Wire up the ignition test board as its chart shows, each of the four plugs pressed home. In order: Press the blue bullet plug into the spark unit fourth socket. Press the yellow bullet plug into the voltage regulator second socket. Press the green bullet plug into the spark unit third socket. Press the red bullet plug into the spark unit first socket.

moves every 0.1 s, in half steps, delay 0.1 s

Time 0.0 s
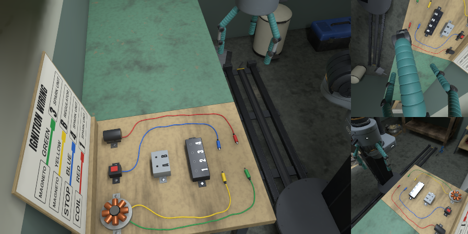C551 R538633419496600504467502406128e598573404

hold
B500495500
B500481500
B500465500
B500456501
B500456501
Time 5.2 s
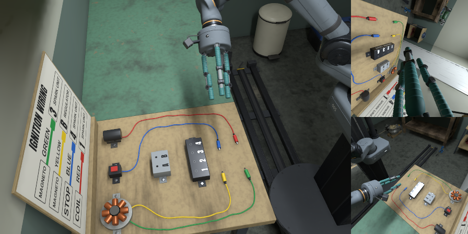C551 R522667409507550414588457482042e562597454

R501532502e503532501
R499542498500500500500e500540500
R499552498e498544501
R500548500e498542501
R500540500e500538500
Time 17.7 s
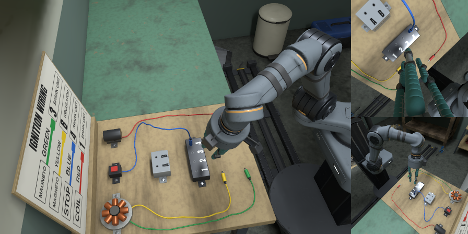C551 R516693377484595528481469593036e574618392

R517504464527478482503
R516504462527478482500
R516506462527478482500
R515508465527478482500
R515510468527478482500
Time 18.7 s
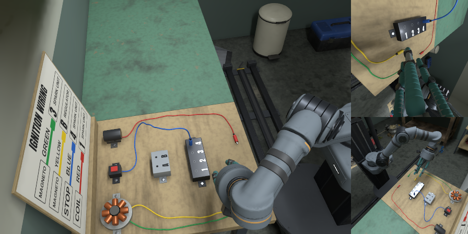C551 R525697357495573568431448550042e566634349

R509516477525478483500
R507516478525478483500
R504516482525478483500
R504516487522480486500
R503516492519484488500
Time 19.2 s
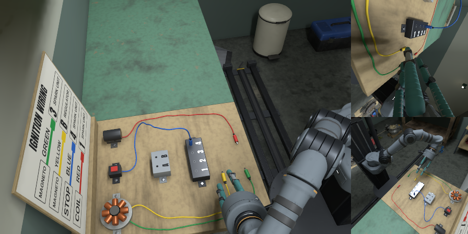C551 R526701352491558581416452524042e567641337

R502516495513490491500
R501514497506494495500
hold
hold
hold
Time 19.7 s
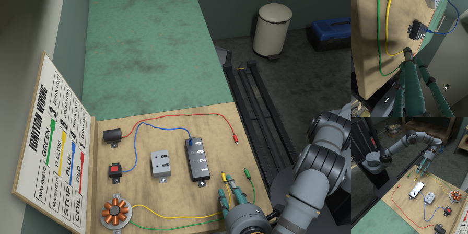C551 R527705350487550586411457512042e568645332

R499500498
R498504505500500500497
R498508517
R496512527500500500494
R496516531
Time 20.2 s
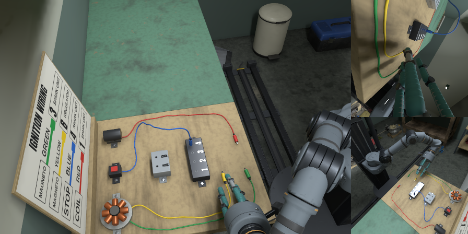C551 R527706353487550586411456512038e567645333

R496520531500502500493
R495520530
R495518525500502500495
R498516517
R498514510499500498492
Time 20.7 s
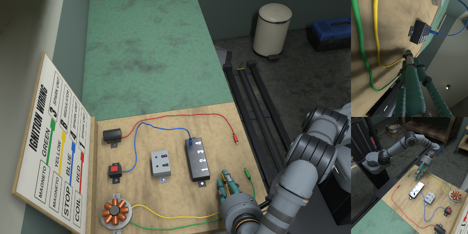C551 R525711360488550586411456513026e565645338

R500512504
R498508501
R498506501500500500500
R498506501500500500491
R498506501500500500491
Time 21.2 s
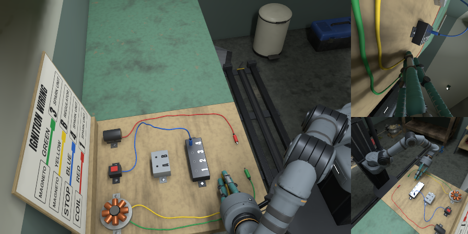C551 R525713361488550586411456513017e564645338

R498506501500500500484
hold
hold
hold
hold
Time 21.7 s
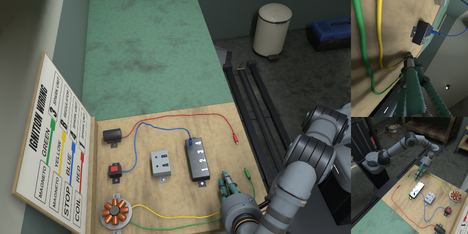C551 R526713361488549586411456512014e564646338

hold
R495490503495504503500
R491474505488508506500
R486462507481514512500
R481460507477520517500
R473462509476522519500
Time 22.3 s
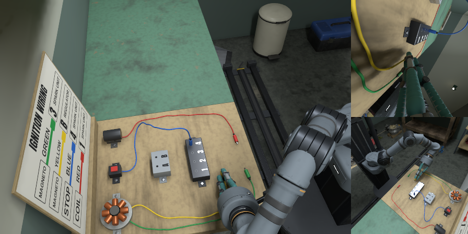C551 R524708362490556582414453521014e564641343

R468464512476522519500e487480548
R464468514476522519500
R461470516476522519500
R458474515475522517500
R455478517475520517500
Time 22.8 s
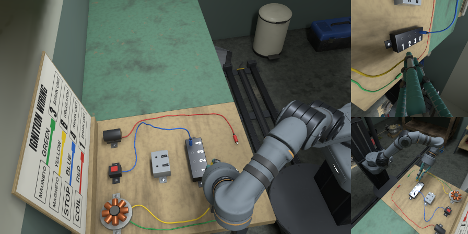C551 R515699365495572569431448550014e560635355

R451480519474520520500
R452482516474522520500
R452486516476522519500
R450488517476520519500
R453490518474520520500
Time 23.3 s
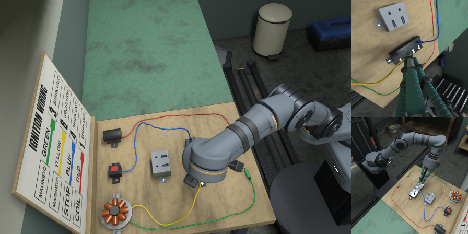C551 R502693370494585552453452574014e555633366

R455490517474520520500
R456494514473520518500
R455498512473522518500
R457498513474522520500
R462500513474520520500
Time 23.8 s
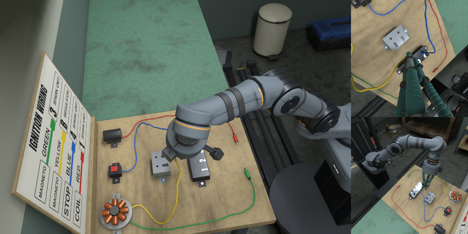C551 R489691375485594530480467592014e551632380

R465502511474520520500
R467502510474522520500
R471504509473522518500e511494555
R475506508473520518500
R478508509473520518500
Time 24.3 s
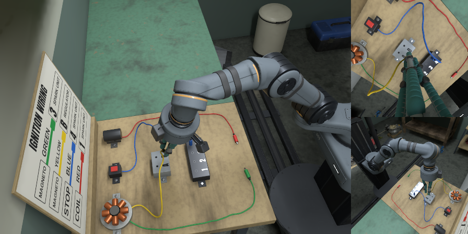C551 R480692377474595514501486599014e553631391

R481510507473520518500
R485510506474522520500
R488512504474522520500
R493512504475518517500
R496512502479516516500
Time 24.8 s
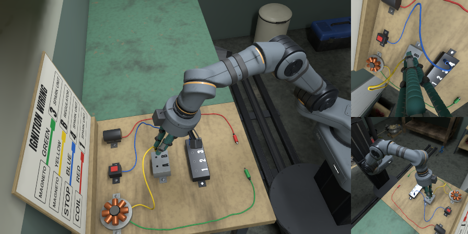C551 R475694380458591499522511597014e560628404

R498514501485512510500
R499512498491508505500
R497510499495504503500
R500504500498500501500
hold
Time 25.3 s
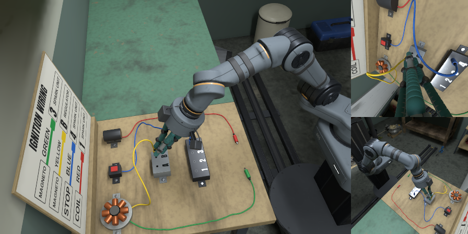C551 R474698380450586492530526592014e565627409

hold
hold
hold
R499504503
R499510503502500499500
R499510503
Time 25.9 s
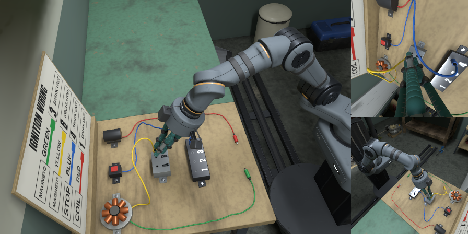C551 R474698380450586492530525592014e565627409

R500508500
R500508500
R500510500
R500514500
R500518500
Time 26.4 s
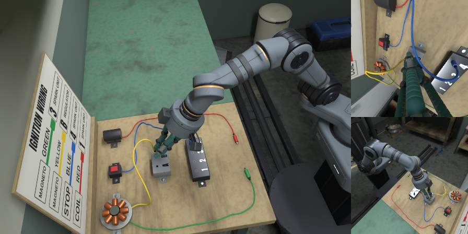C551 R474700380450586493530525592014e564628409

R500524500
R500530500
R500532500
R502534499
hold
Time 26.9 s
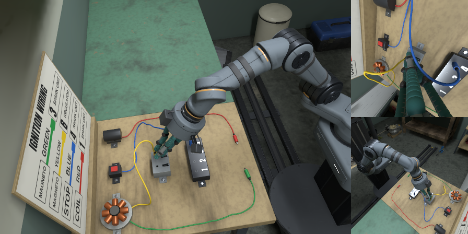C551 R474702380448585493529526592014e565628409

hold
hold
R500520500
R502512499
R502504499
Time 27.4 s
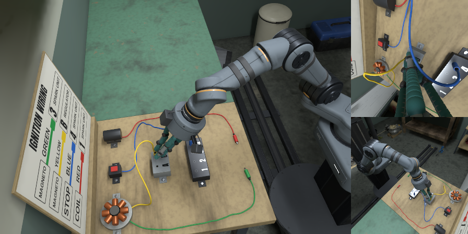C551 R474702380448585493529526592014e565628409

R502498499
hold
hold
R502498499499500498511
hold
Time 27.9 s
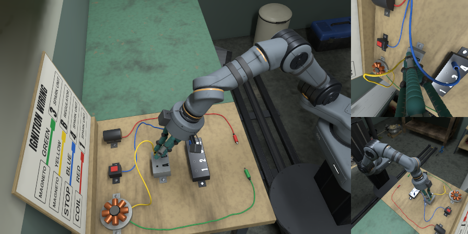C551 R474702380450586493530525592014e564628409

R500498500500500500500
hold
R502498499
R515486499502500499500
R530474498504496498504
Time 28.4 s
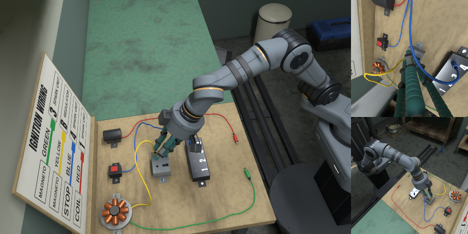C551 R475702380451587493530525592025e564628409

R536472495511488492500
R534480496522482486504
R534484491525480483500
R537486489527478482500
R542488489527478483500
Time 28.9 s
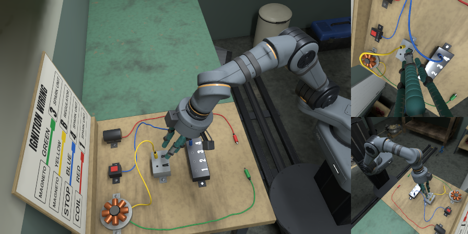C551 R484695379460592500519508598030e567624406

R544490486527478483503
R548492484527478482500
R549494486527478482500
R552496484527478482500
R553496481527478482503
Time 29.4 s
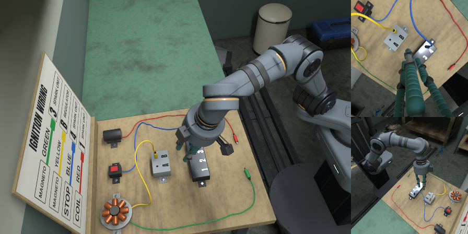C551 R498693374474595517494480598033e566623394

R553498481527478483500
R553500481527478483500
R555500480527478482500
R557502479527478482503
R557506479527478482500
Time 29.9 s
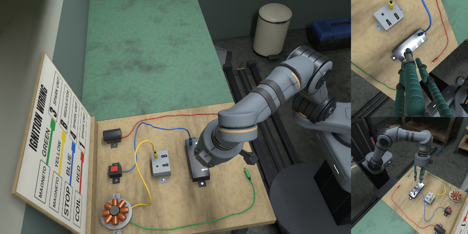C551 R513692369483592536470461587039e569623382

R556506478526478484500
R552506479526478484500
R552508479527478482500
R551510478527478482500
R550510479525480483503
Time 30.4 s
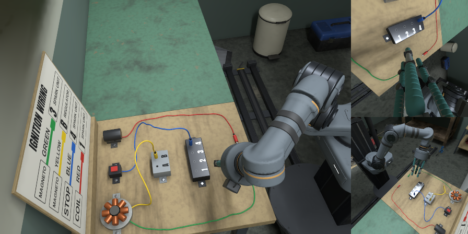C551 R526694363487584552448450569039e572623372

R546510480525480483500
R544512481525478483500
R541514483526478484500
R539514484526478484500
R535516484525478483500
